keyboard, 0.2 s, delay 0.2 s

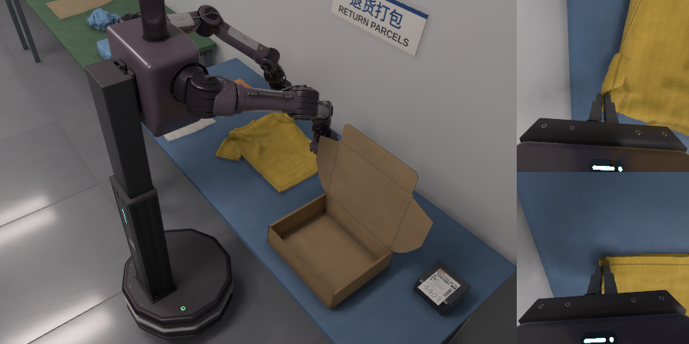R 320 1201 1326, 22 96 17, -76 28 -58, 4. L 159 1146 1600, 30 93 23, -74 38 -56, 4. Base. Camera 2042, 2 70 71, 100 -4 0

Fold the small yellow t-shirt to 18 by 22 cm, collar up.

R> d1 f1 z2 L> d7 f8 w8 i1 l1 x4
